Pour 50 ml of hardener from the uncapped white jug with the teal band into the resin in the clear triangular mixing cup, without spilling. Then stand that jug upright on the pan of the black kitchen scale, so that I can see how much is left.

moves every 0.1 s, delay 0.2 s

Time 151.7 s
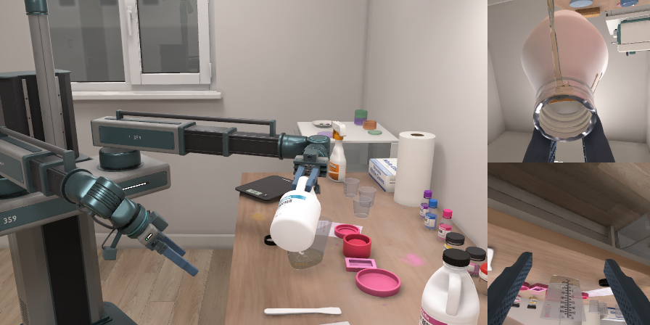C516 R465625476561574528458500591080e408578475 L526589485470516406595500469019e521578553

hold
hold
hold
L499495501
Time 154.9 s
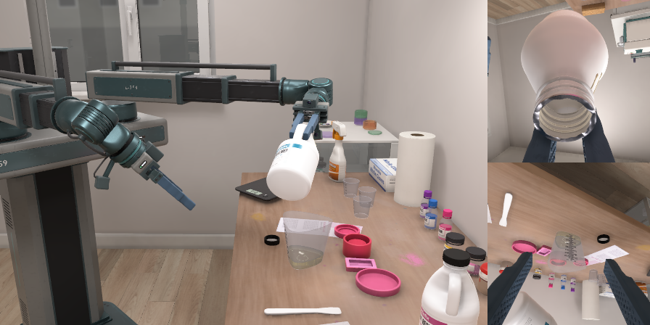C516 R465587476561574529458500591080e408540475 L524559498463530412592501462019e523540561

L495515551507506496500
L496514551507505496500
L496514551507504496500
L496514551507503496500
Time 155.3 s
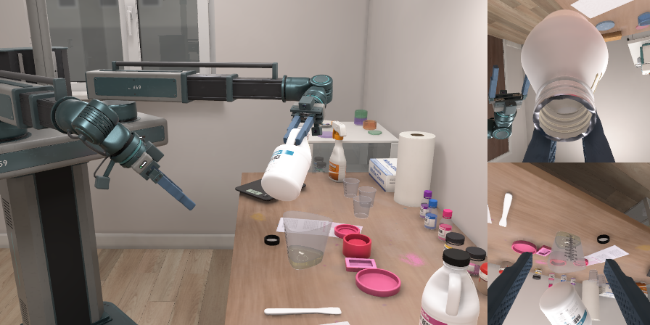C516 R465587476561574529458500591080e408540475 L523566517458542419589500454019e525540575

L495514551507503495500
L496514551507502495500
L496514552507501495500
L496514552508500496500
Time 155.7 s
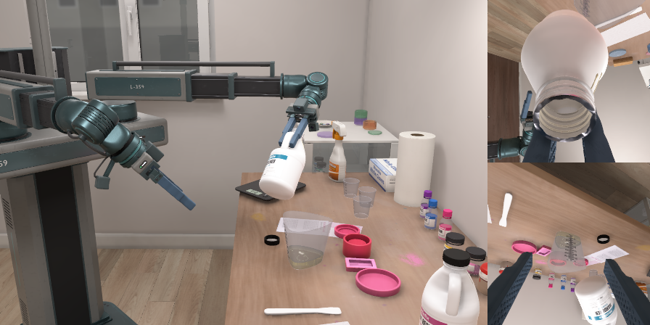C516 R465587476561574529458500591080e408540475 L522574538458554427587500450019e523540590

L497514551508499496500
L497514551508499495500
L497514552508498495500
L497513552509497495500
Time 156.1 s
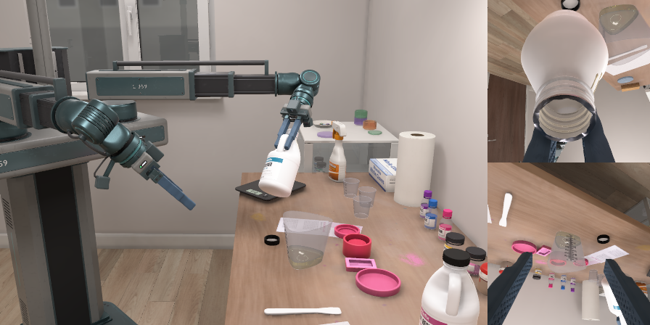C516 R465587476561574529458500591080e408540475 L521581560463565434587500451019e518540604

L498513551509497495500
L498513552510496495500
L498513553511495495500
L499513553511495495500
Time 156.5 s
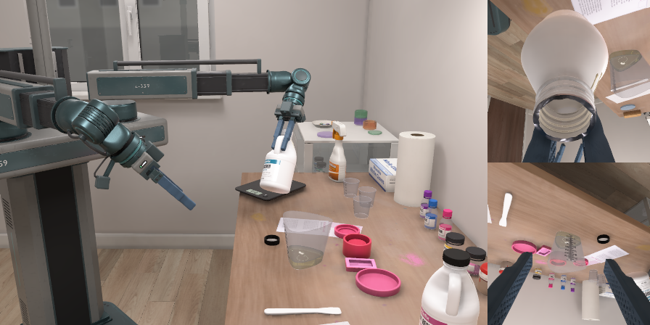C516 R465587476561574529458500591080e408540475 L520588582471576443589500454019e513540618

L499513553512495495500
L500512553513495494500
L500511553513495494500
L500510553514495495500
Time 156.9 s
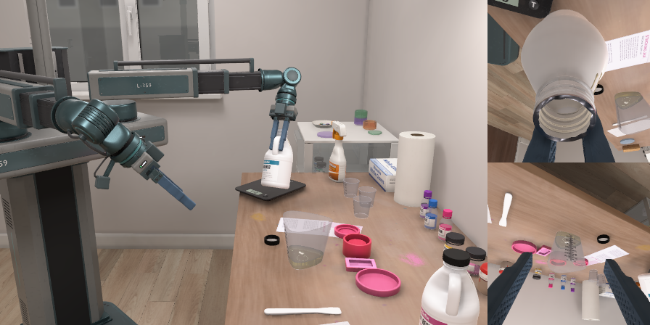C516 R465587476561574529458500591080e408540475 L520596608482588457593500462019e507540630

L501508547513496495500
L501505540512497496500
L501503530510498497500
L500501521507499497500
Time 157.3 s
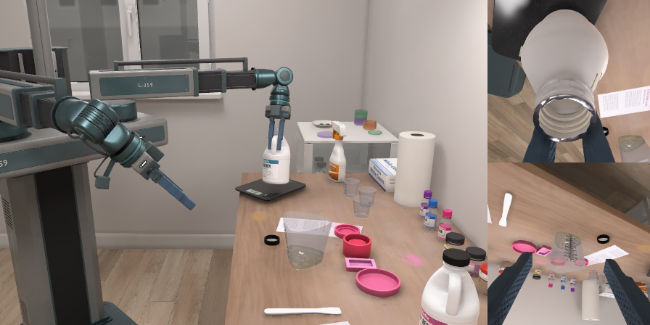C516 R465587476561574529458500591080e408540475 L521600628490596472595500468019e503540638

L500499511504499498500
hold
hold
L499497500502500499500
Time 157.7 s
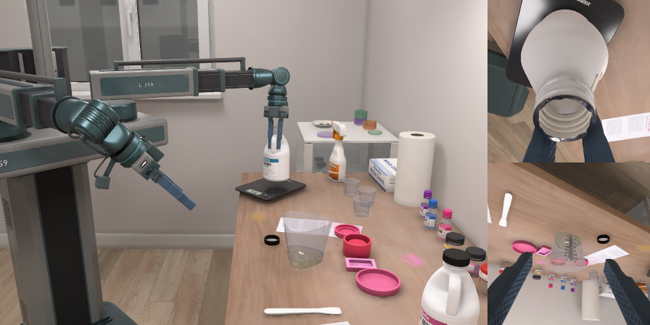C516 R465587476561574529458500591080e408540475 L521601633493597478595500470019e502540640

hold
hold
L499497500
R498503500e500504500 L499501500e500504498
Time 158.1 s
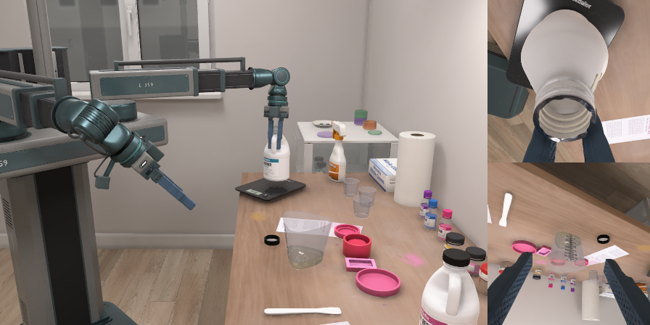C516 R465587476561574529458500591080e408540475 L521601633493597479595500470019e501540640

R498510500e500511500 L499508500502500499500e500511498
R499516500e500517500 L499514500e500517498
R499515500e500516500 L498513500e500516500
Re500509500 L498506500e500509499
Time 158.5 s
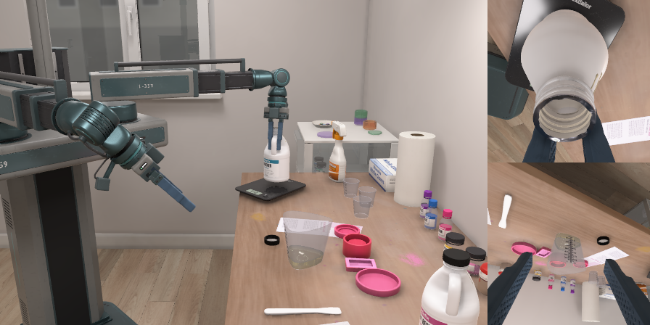C516 R465589476560575528458500591080e408544475 L521604633493598479595500470019e501544639

Le501503499
R499499500
L499498501
hold
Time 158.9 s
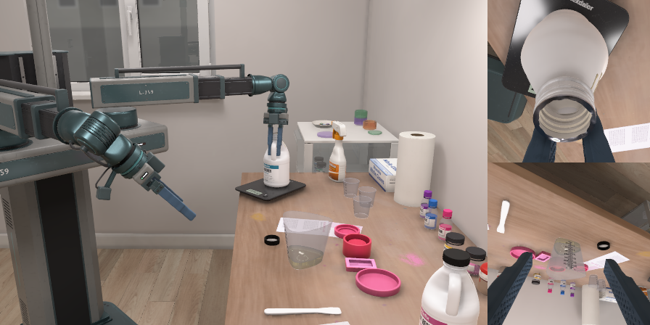C516 R465592476560575528458500591080e408545475 L521607633493598480595500470019e501545639

L499500500500500500526
hold
hold
hold
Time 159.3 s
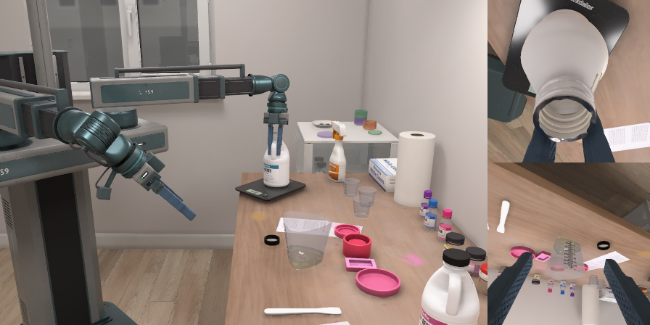C516 R465593476561574528458500591080e408546475 L521607633493598480595500470018e501546639

hold
hold
hold
hold
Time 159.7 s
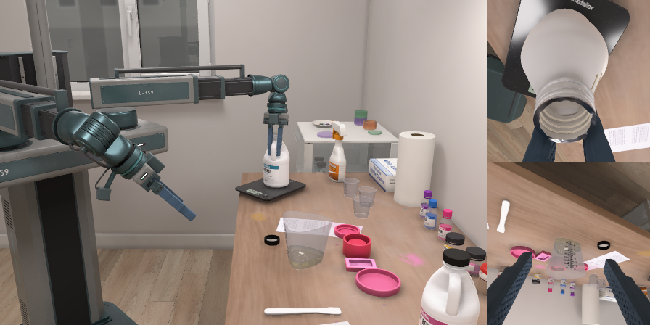C516 R465593476561574528458500591080e408546475 L521607633493598480595500470033e501546639

L499498499500500500515
L498498493499500500500
L496498485498500500516
L493497475497500501500
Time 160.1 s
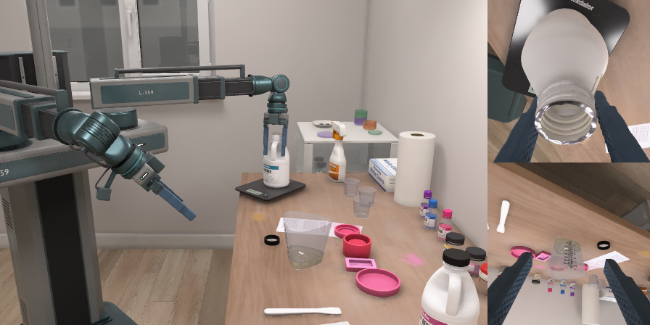C516 R465593476561574528458500591080e408546475 L521607633493598480595500470060e501546638

L491496467495500501506
L490495464494500501500
L489495464494500501500
L488495465494500502500
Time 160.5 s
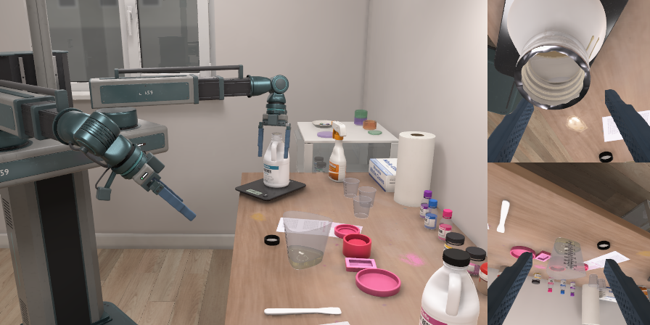C516 R465593476561574528458500591080e408546475 L518607622492596474595500470080e499546631

L487494465494500502500
L486494465494500502500
L485494466495500502500
L487495473496500502500
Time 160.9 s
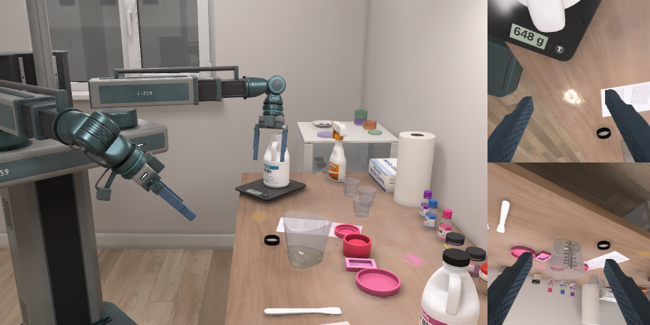C516 R465593476561574528458500591080e408546475 L514605606490594467595500470080e495546622

L490495480496501501500
L494496489
L497498496499500500500
hold
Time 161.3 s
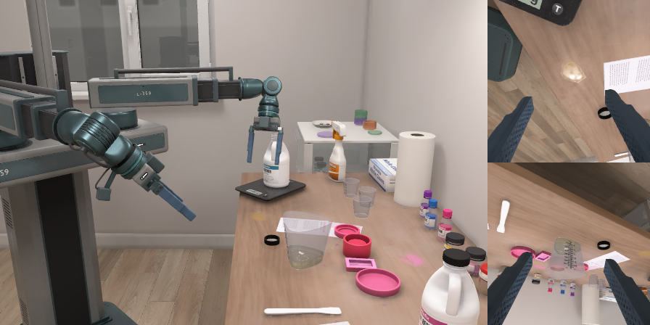C516 R465593476561574528458500591080e408546475 L509603595487591461595500469080e492546617

hold
hold
hold
L498498501
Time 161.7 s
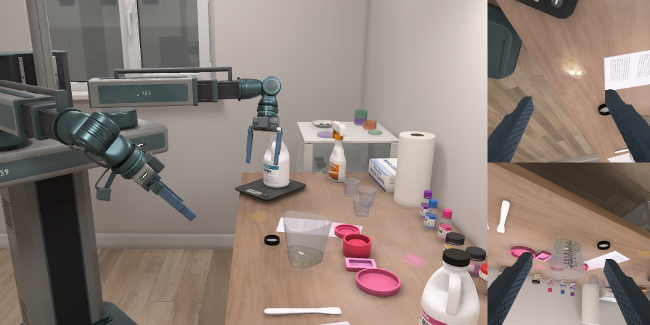C516 R465593476561574528458500591080e408546475 L509603595487591461595500469080e492546617

hold
hold
hold
hold
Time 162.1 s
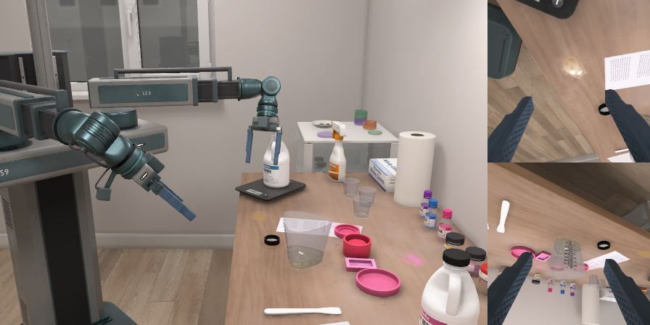C516 R465593476561574528458500591080e408546475 L509603595487591461595500469080e492546617

L499498500500500500500
hold
hold
hold
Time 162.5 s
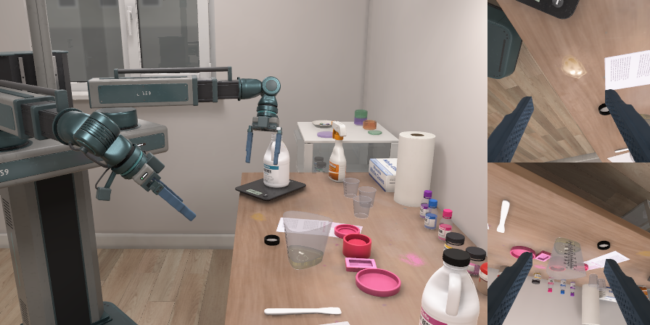C516 R465593476561574528458500591080e408546475 L509603595487591461595500469080e492546617

hold
hold
hold
hold
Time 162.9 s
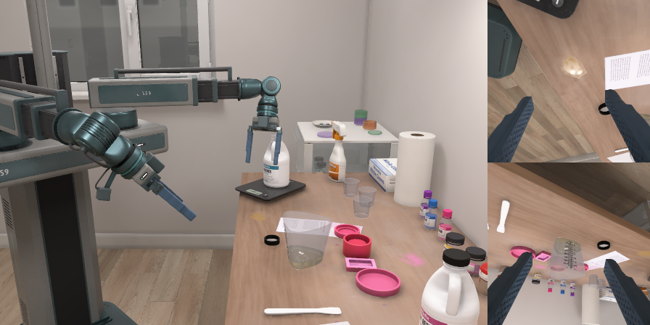C516 R465593476561574528458500591080e408546475 L509603595487591461595500469080e492546617

hold
hold
hold
hold
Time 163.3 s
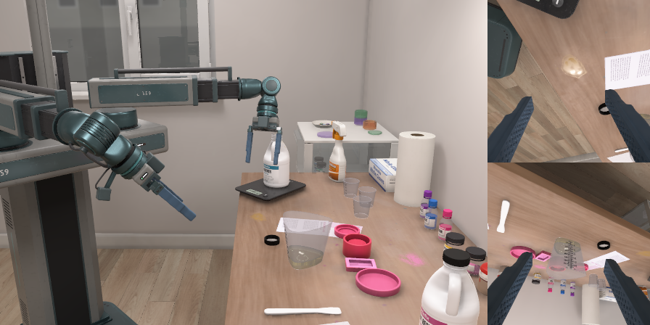C516 R465593476561574528458500591080e408546475 L509603595487591461595500469080e492546617

hold
hold
hold
hold
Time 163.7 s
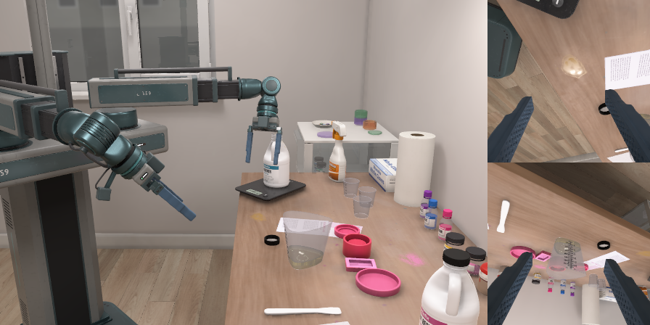C516 R465593476561574528458500591080e408546475 L509603595487591461595500469080e492546617

done
